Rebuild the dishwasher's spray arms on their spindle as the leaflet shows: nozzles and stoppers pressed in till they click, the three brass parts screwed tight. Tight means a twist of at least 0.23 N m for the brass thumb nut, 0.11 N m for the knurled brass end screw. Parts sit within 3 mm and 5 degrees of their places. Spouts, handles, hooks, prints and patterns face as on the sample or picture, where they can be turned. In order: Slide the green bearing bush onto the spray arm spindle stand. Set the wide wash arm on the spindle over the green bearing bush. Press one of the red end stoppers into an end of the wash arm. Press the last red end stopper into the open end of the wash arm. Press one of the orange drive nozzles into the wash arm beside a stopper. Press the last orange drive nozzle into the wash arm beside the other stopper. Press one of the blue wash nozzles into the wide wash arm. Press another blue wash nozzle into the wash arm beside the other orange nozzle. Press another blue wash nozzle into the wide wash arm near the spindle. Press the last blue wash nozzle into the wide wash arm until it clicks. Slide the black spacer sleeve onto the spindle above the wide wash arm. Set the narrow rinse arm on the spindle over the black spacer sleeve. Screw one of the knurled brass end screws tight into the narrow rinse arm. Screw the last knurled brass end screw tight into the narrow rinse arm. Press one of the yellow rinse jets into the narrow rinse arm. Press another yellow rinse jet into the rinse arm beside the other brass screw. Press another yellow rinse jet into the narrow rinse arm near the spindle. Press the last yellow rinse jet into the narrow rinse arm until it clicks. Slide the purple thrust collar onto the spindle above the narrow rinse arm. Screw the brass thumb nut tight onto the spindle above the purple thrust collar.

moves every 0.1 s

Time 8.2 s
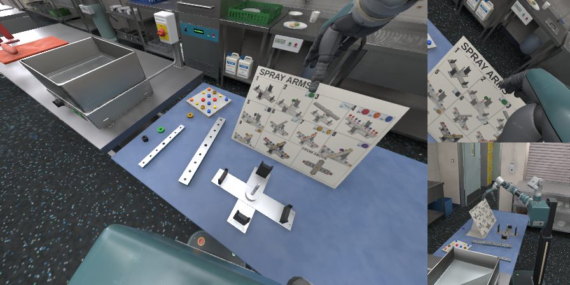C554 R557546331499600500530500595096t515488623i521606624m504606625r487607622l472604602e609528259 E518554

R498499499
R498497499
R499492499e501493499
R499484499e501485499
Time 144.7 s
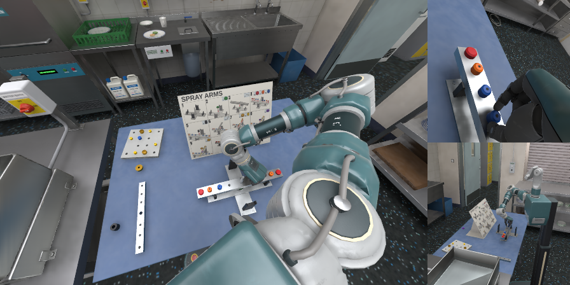C555 R540644305506600497586494450008t513532624i516564625m507545562r490543556l478542551e583559322 E465554

R499497498t501494500i500504500m500499504r500500503l500498502
R499496498t501494500m500498507r500499504l500498505
R500495499t501495500i499502500m500498507r500498507l500499504
R500492499t501498500m500499507l501499506
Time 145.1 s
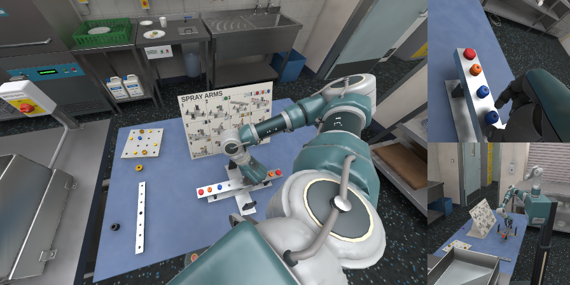C555 R540643304506600498586494450015t514526624i516568625m507543569r490541560l478540554e583559322 E465554

R500489499r500501503
R498486499t501499500i500501500r500500502l501500504
R491487502500496500500m500501502r500500502
R482489506500491500500l500500501
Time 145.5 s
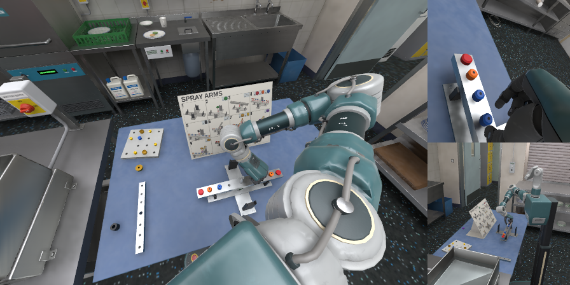C555 R540638305506600498587494450016t515525624i515569625m507543573r490541564l479539559e584557321 E465554

R471490511500486500500r500499501
R464491514500483500500r500499501
R460492516500481500500e456495525
R459493516500481500500e455494522
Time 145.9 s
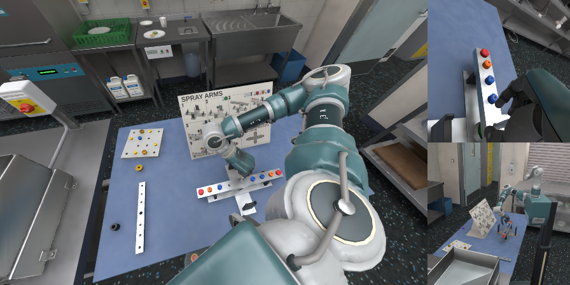C555 R528635310506600498595494470017t515525624i515570625m507544574r490540566l479539560e568556331 E465554

R459493516501481500500e455495518
R459495515501481500500e458496515
R458496515500481501500e457494511
R458496516500481501500e456485509
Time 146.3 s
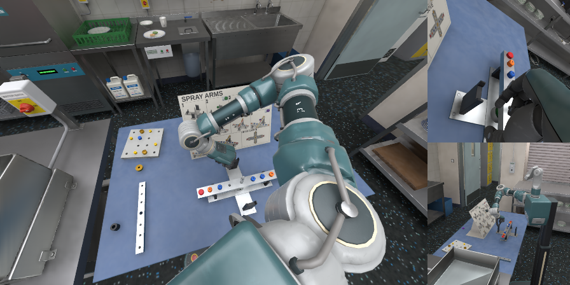C555 R508632318506600500600494500017t515525624i515570625m507544574r490540566l479539560e549554338 E465554

R458497516500481500500e455486506
R458498515501480500500e460490504
R459499514500480500500e463495501
R458498515500481501500e468495500
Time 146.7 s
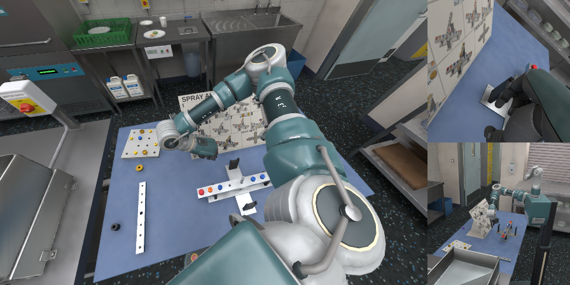C555 R491631325506600502596494528017t515525624i515570625m507544574r490540566l479539560e532550339 E465554

R458500515500481501500
R458500515501481501500
R458501514501481500500
R458502514501481500500
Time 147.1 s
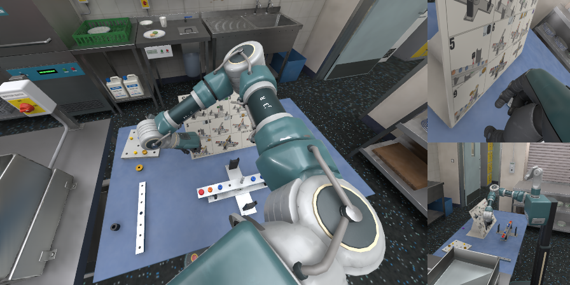C555 R473632331505600503585494553017t515525624i515570625m507544574r490540566l479539560e518549338 E465554

R458502515500480501500
R458503515500480501500
R458503515501481501500
R458504515501481501500
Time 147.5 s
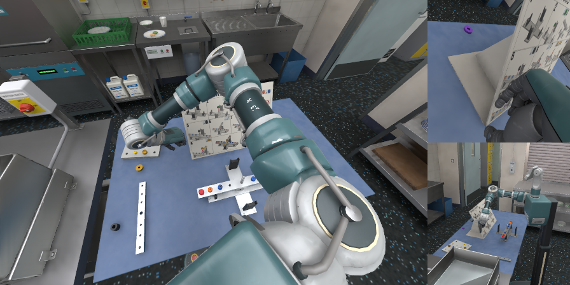C555 R456633338504600504567495574017t515525624i515570625m507544574r490540566l479539560e507549336 E465554

R458505515500481500500
R459506515500480500500
R459506516501480501500
R459506516501481501500
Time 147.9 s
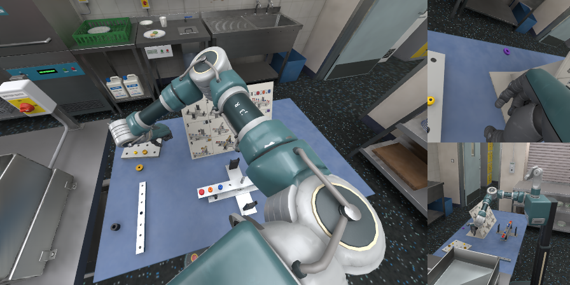C555 R438636345503600505543495590017t515525624i515570625m507544574r490540566l479539560e499550332 E465554

R460507517500481501500
R460509517500481501500
R460510517500481501500
R460510517500481501500
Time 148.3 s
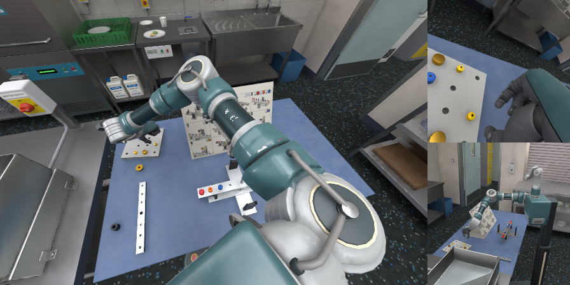C555 R423639351501600505520495598017t515525624i515570625m507544574r490540566l479539560e491554329 E465554

R461511518501480501500
R462512519501480501500
R464514520500481501500
R467513519500483501500
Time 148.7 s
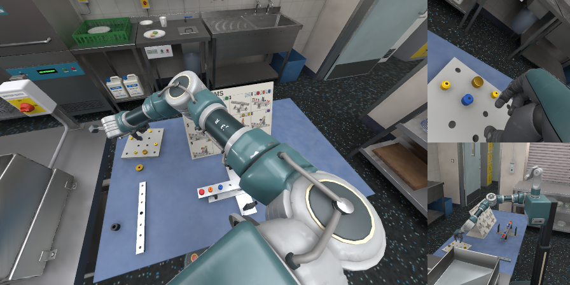C555 R405645360500600504489496599017t515525624i515570625m507544574r490540566l479539560e484561324 E465554

R475511515500487501500
R483507510501491501500
R492504505
R498501501500498501500
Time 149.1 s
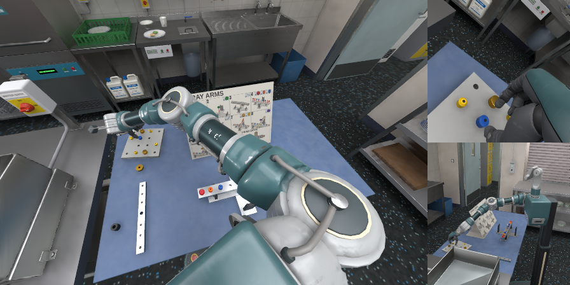C555 R397648365499600505475495597017t515525624i515570625m507544574r490540566l479539560e479567319 E465554

hold
R501500498500500501500
hold
hold
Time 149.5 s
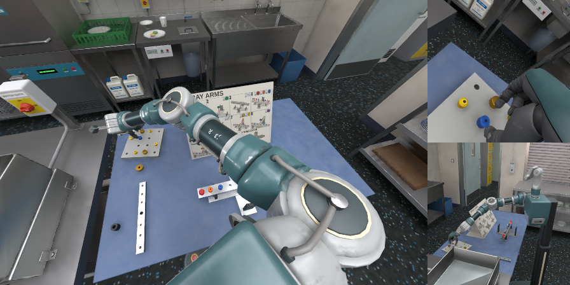C555 R397648365498600504474495597017t515525624i515570625m507544574r490540566l479539560e479567320 E465554

R501506499e498512497
R501514499e498520494
R501518498e498524492
R501516498t500501500i500498500e497521492
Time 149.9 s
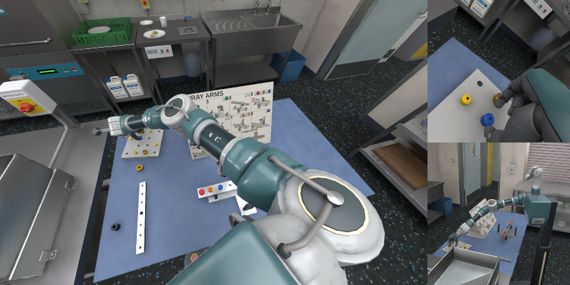C555 R397653365498600504475495597017t515525624i515570625m507544574r490540566l479539560e479573318 E465554

R501511498t500503500i500495500e498516494
Re498510496
R500500498t500503500i500495500
Rt500503500i500495500
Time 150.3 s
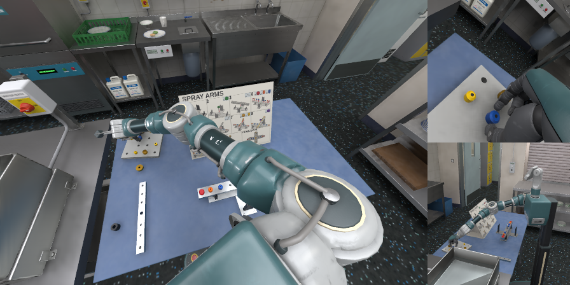C555 R397656365498600504475495597012t515527624i515565625m507544574r490540566l479539560e480576317 E465554

Ri501495500
Rt500503500i501495500
Ri500497500
Rt500499500
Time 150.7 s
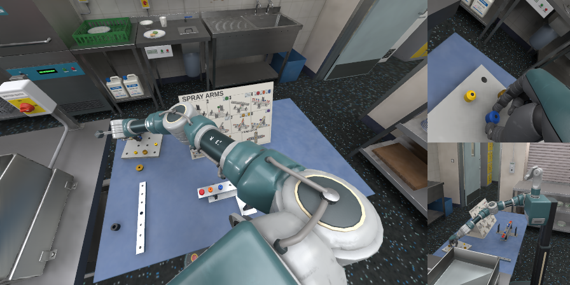C555 R397656365498600504475495597008t515530624i516561626m507544574r490540566l479539560e480577317 E465554

Rt500504499i501494498m500500499r500500499l500500499
Rt501509498i502490497m500500497r500500497l501500497
R501499498t501511497i502488496
R501496498m500500497r500500497l501501497
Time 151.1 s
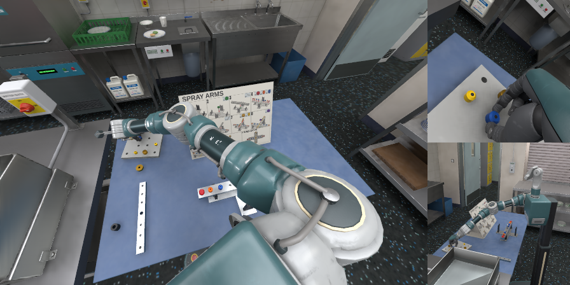C555 R397656365498600504475495597006t516531624i516560625m507544572r490540564l479539557e480577317 E465554

R501492498t501511497i502488496m500500497r500500497l501500497
R500486498m500500497r500500497
R502483498m500500497r500500497l500500498
R511481494500498499500
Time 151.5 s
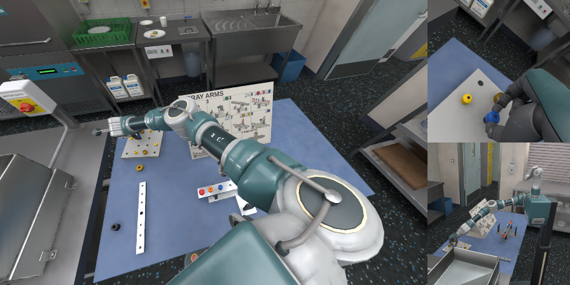C555 R397651365497600505475495597006t516531624i516559625m507544568r490540560l479539554e481573320 E465554

R523482488500496499500m500500497r500501497l500500498
R536481482500494500500
R545480476500493500500m500500497l500501498
R549480472500492500500
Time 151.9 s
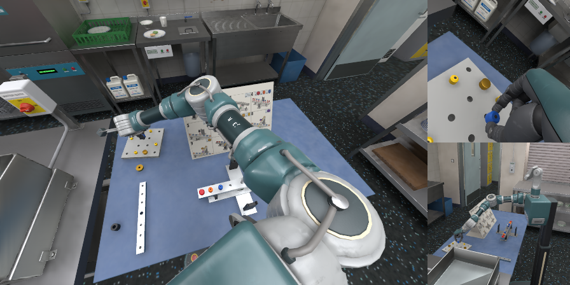C555 R410644358497600505467494594006t516531624i516559625m507544565r491541557l479540552e498564331 E465554

R549482470500492500500i501489496m500501498r499501499
R548483470499492499500
R548483470499492499500r499501499l500501499
R549484471499492499500
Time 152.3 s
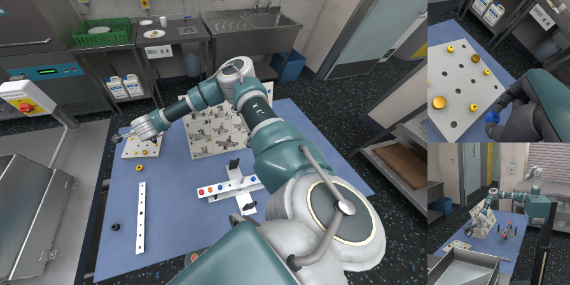C555 R430636347496600505457494590007t516531624i516559625m507545563r490541557l479541551e518556338 E465554

R551486472500492500500
R552487475500492500500r500502499
R554490479500491499500
R555492486499491499500
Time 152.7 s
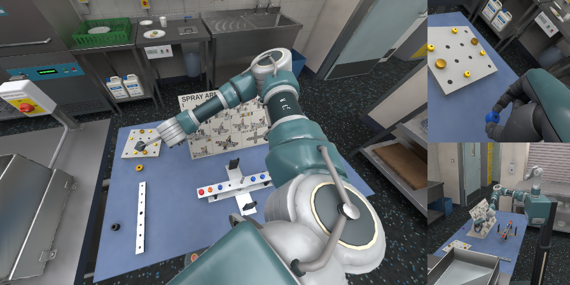C555 R452630337496600505446494584007t516531624i516559625m507545563r490543556l478541551e541552339 E465554

R557495492499491499500
R558498499500492500500
R557501503500492500500
R555502508500492500500e571508462
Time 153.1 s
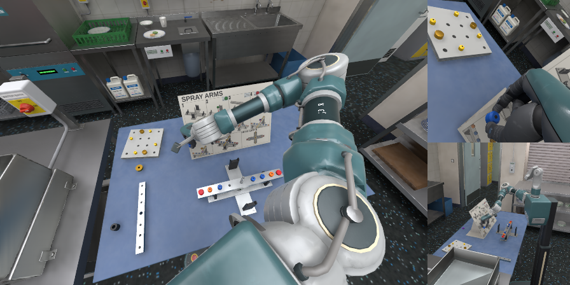C555 R475629337495600504437494577007t516531624i516559625m507545563r490543555l478541551e570552330 E465554

R550502510500492500500e564510457
R540503509500494499500e548509462
R527502506500496499500
R513501503
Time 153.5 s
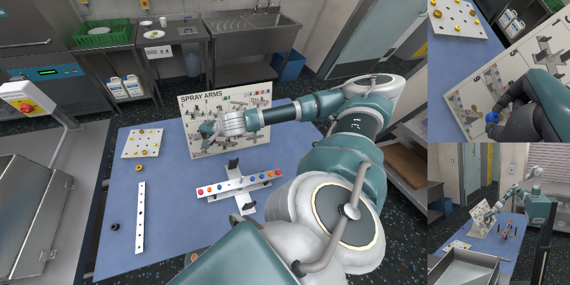C555 R492630341495600504430494571007t516531624i516559625m507545563r490543555l478541551e589555316 E465554

R504500501500499500500
hold
hold
B500501499
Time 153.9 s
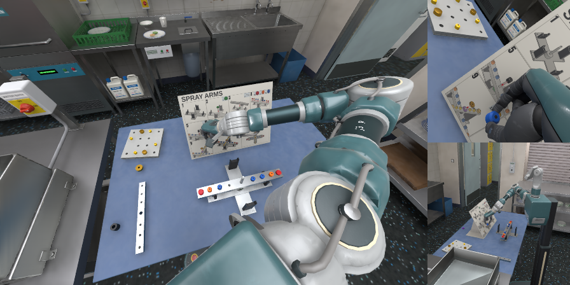C555 R493630341495600504429494570007t516531624i516559625m507545563r490543555l478541551e591555315 E465554

B497507490
R499499498 B492519475
B487533457
B483545443
